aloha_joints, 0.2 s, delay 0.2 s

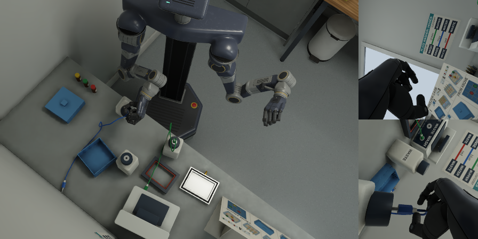R joints 3 10 -56 126 -56 -98 -40, 411 -147 212, 47 -82 -32, 81 55 -20, 9, tips 17 30 107, 18 62 109, 6 45 63, -10 43 56, -22 42 51. L joints 87 32 4 109 95 -99 -74, 309 499 332, 82 22 -52, -55 55 -63, 14, tips 17 -26 107, 18 -67 108, 6 -43 74, -10 -40 66, -21 -39 60. Torso joints 579. Base. Camera 888 106 1652, -35 0 -94, -26 96 10
[1.525, 0.552, 0.067, 1.899, 1.653, -1.730, -1.297, 0.14, 0.017, -0.026, 0.107, 0.018, -0.067, 0.108, 0.006, -0.043, 0.074, -0.010, -0.040, 0.066, -0.021, -0.039, 0.060, 0.061, 0.183, -0.980, 2.204, -0.969, -1.706, -0.690, 0.09, 0.017, 0.030, 0.107, 0.018, 0.062, 0.109, 0.006, 0.045, 0.063, -0.010, 0.043, 0.056, -0.022, 0.042, 0.051, 0.579, 0.000, 0.000, 0.000]

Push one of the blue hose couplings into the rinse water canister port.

[1.525, 0.551, 0.067, 1.899, 1.652, -1.730, -1.298, 0.15, 0.017, -0.026, 0.107, 0.017, -0.068, 0.108, 0.006, -0.043, 0.074, -0.010, -0.040, 0.066, -0.021, -0.039, 0.060, 0.116, 0.244, -1.006, 2.237, -0.796, -1.789, -0.869, 0.10, 0.016, 0.029, 0.106, 0.018, 0.062, 0.109, 0.006, 0.045, 0.063, -0.010, 0.043, 0.055, -0.022, 0.042, 0.051, 0.580, 0.000, 0.000, 0.000]
